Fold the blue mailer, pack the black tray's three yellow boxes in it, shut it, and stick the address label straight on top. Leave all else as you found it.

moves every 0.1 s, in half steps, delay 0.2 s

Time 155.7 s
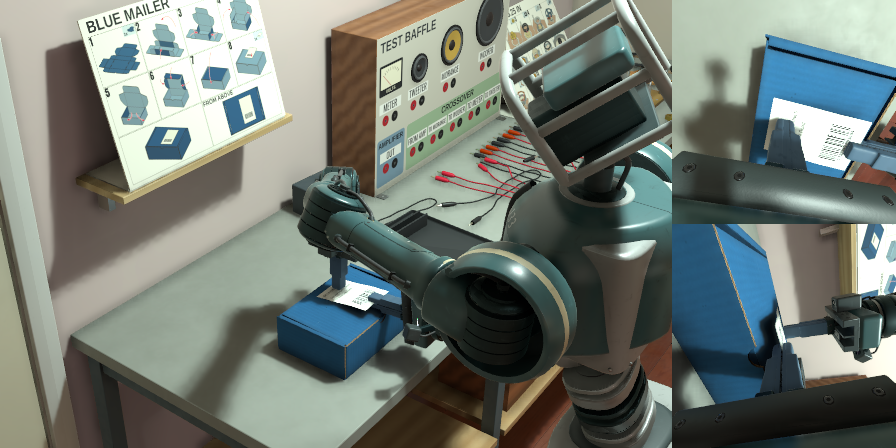C530 R517740603420509560493400505000e595718635 L501744616500600500580500441000e500666546

hold
L500520498
hold
hold
R500498500500502500512
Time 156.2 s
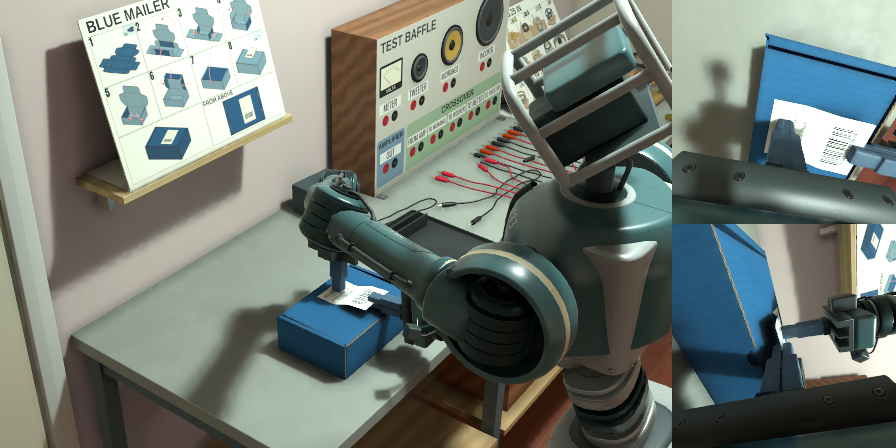C530 R517740604420509560493400505000e596718635 L501744616500600500580500441000e500666546

R500496500
R502496500
R500498500500500500500
hold
R500502500
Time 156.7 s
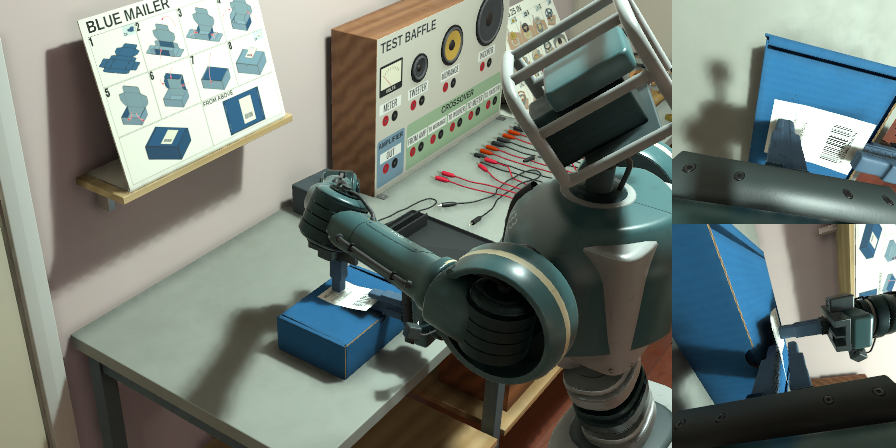C530 R517739603421509560493400505012e595718635 L501744616500600501580501441000e500666546

R508502495
R517500489
R527498486e518514495
R535494491e534518497
R542490519498500498500e563512513
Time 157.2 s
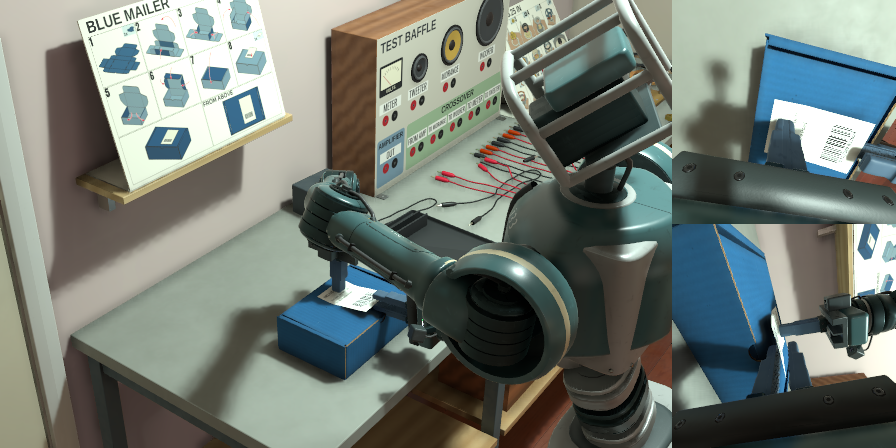C530 R521739601420509560493400505012e597720634 L501744616500600501580501441000e500665546

R544484549498500496500e579490536
R546478575498500494500e584462554
R546474583496498494540e583442560
R543474591494500494540e589428560 L504508496
R537478593493500492540e588422550 L509498491498500500528
